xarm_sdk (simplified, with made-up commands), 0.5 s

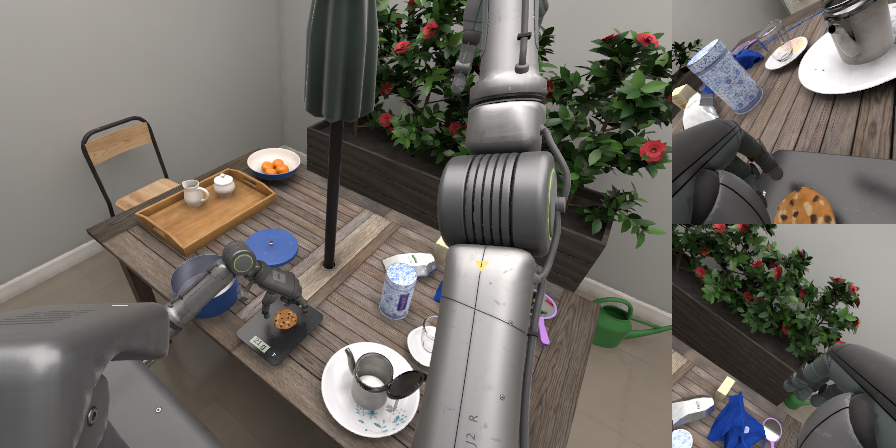R 710 16 1526, 0 0 -100, 100 0 0, 114, tips 18 -13 147, 25 124 148, 5 125 149, -15 125 145, -33 123 122. L 573 330 791, 0 0 -100, -70 72 0, 61, tips 18 -1 148, 18 -110 149, 7 -52 89, -12 -48 79, -25 -46 71. Camera 80 -172 1703, 64 44 -63, 60 -79 5
right.set_servo_cartesian([709.9, 15.5, 1525.7, -179.9, 0.1, 90.0])
right.set_gripper_position(850)
right.move_thumb(17.7, -12.7, 147.0)
right.move_index(25.1, 124.1, 148.4)
right.move_middle(4.7, 124.6, 149.1)
right.move_ring(-14.9, 125.1, 144.7)
right.move_little(-33.4, 122.9, 122.4)
left.set_servo_cartesian([572.7, 329.9, 791.0, 179.9, -0.3, -135.8])
left.set_gripper_position(457)
left.move_thumb(18.3, -1.5, 148.1)
left.move_index(18.0, -109.6, 149.0)
left.move_middle(7.4, -51.7, 88.5)
left.move_ring(-11.6, -47.8, 78.7)
left.move_little(-24.9, -46.1, 71.2)

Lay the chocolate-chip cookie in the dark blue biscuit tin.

right.set_servo_cartesian([710.0, 15.4, 1525.8, -179.9, 0.1, 90.0])
left.set_servo_cartesian([572.4, 329.5, 777.0, 180.0, -0.2, -135.8])
left.set_gripper_position(460)
left.move_thumb(18.2, -0.8, 148.1)
left.move_index(17.7, -109.9, 148.9)
left.move_middle(7.0, -52.3, 88.6)
left.move_ring(-11.7, -47.9, 78.5)
left.move_little(-24.6, -46.0, 71.2)
